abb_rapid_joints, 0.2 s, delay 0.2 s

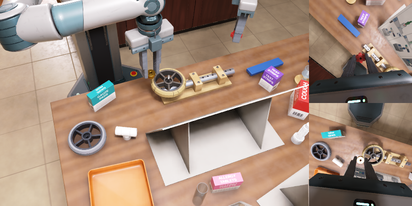R joints 105 15 -86 89 -76 97 -104, 598 0 167, 1 0 -100, 0 100 0, 29. L joints 131 47 -123 97 -64 87 89, 594 340 183, 0 0 -100, 75 -67 0, 35. Torso joints 606. Camera 1137 -265 806, -53 27 -80, 46 89 0
T_ROB_R: MoveAbsJ [105.3,14.8,-86.2,89.0,-75.9,97.3,-104.4], vmax, fine, tool0;
T_ROB_R: g_MoveTo 28.9;
T_ROB_L: MoveAbsJ [130.9,47.4,-122.8,97.2,-64.2,86.6,89.3], vmax, fine, tool0;
T_ROB_L: g_MoveTo 35.3;
Set_torso [605.7];

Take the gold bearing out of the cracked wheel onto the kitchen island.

T_ROB_R: MoveAbsJ [100.2,21.9,-89.6,96.4,-80.6,93.1,-105.3], vmax, fine, tool0;
T_ROB_R: g_MoveTo 0.0;
T_ROB_L: MoveAbsJ [130.9,47.5,-122.9,97.0,-64.2,86.7,89.1], vmax, fine, tool0;
T_ROB_L: g_MoveTo 25.3;
